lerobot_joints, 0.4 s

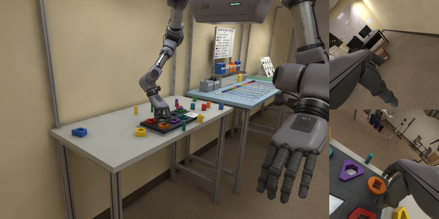R joints -52 30 110 66 -53 -99, 45 -302 914, 1 -1 -100, 9 100 -1, 64, tips 15 8 124, 24 87 126, 5 87 126, -11 41 62, -27 38 56. L joints -3 20 105 22 -58 -7, 492 358 1074, 12 3 -99, -98 18 -11, 96, tips 15 12 123, 26 -105 124, 5 -106 125, -16 -106 122, -40 -102 103. Torso joints 726. Base. Camera 940 411 1340, -75 -58 -31, -62 79 2
{"right_j1.pos": -51.9, "right_j2.pos": 30.1, "right_j3.pos": 110.5, "right_j4.pos": 66.2, "right_j5.pos": -53.4, "right_j6.pos": -99.1, "right_grip.pos": 67, "right_thumb_x.pos": 14.9, "right_thumb_y.pos": 7.5, "right_thumb_z.pos": 124.0, "right_index_x.pos": 24.1, "right_index_y.pos": 86.9, "right_index_z.pos": 125.6, "right_middle_x.pos": 5.0, "right_middle_y.pos": 86.7, "right_middle_z.pos": 125.5, "right_ring_x.pos": -11.5, "right_ring_y.pos": 41.0, "right_ring_z.pos": 62.2, "right_little_x.pos": -27.3, "right_little_y.pos": 38.5, "right_little_z.pos": 56.0, "left_j1.pos": -2.5, "left_j2.pos": 20.0, "left_j3.pos": 105.1, "left_j4.pos": 22.1, "left_j5.pos": -58.1, "left_j6.pos": -6.7, "left_grip.pos": 100, "left_thumb_x.pos": 15.0, "left_thumb_y.pos": 12.0, "left_thumb_z.pos": 123.1, "left_index_x.pos": 25.9, "left_index_y.pos": -105.4, "left_index_z.pos": 124.4, "left_middle_x.pos": 5.0, "left_middle_y.pos": -106.2, "left_middle_z.pos": 125.3, "left_ring_x.pos": -16.1, "left_ring_y.pos": -106.4, "left_ring_z.pos": 121.7, "left_little_x.pos": -39.7, "left_little_y.pos": -102.0, "left_little_z.pos": 103.2, "t1.pos": 725.8, "forward.pos": 0.0, "left.pos": 0.0, "turn_left.pos": 0.0}

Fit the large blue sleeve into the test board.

{"right_j1.pos": -49.9, "right_j2.pos": 45.0, "right_j3.pos": 108.7, "right_j4.pos": 80.6, "right_j5.pos": -40.0, "right_j6.pos": -85.0, "right_grip.pos": 65, "right_thumb_x.pos": 14.9, "right_thumb_y.pos": 7.8, "right_thumb_z.pos": 124.1, "right_index_x.pos": 24.1, "right_index_y.pos": 84.8, "right_index_z.pos": 125.6, "right_middle_x.pos": 5.0, "right_middle_y.pos": 84.9, "right_middle_z.pos": 125.5, "right_ring_x.pos": -11.5, "right_ring_y.pos": 40.4, "right_ring_z.pos": 65.3, "right_little_x.pos": -27.3, "right_little_y.pos": 37.5, "right_little_z.pos": 59.0, "left_j1.pos": -2.6, "left_j2.pos": 20.1, "left_j3.pos": 105.1, "left_j4.pos": 22.1, "left_j5.pos": -58.1, "left_j6.pos": -6.6, "left_grip.pos": 100, "left_thumb_x.pos": 15.0, "left_thumb_y.pos": 12.0, "left_thumb_z.pos": 123.1, "left_index_x.pos": 25.9, "left_index_y.pos": -105.4, "left_index_z.pos": 124.4, "left_middle_x.pos": 5.0, "left_middle_y.pos": -106.2, "left_middle_z.pos": 125.3, "left_ring_x.pos": -16.1, "left_ring_y.pos": -106.4, "left_ring_z.pos": 121.7, "left_little_x.pos": -39.7, "left_little_y.pos": -102.0, "left_little_z.pos": 103.2, "t1.pos": 725.7, "forward.pos": 0.0, "left.pos": -0.1, "turn_left.pos": 0.0}
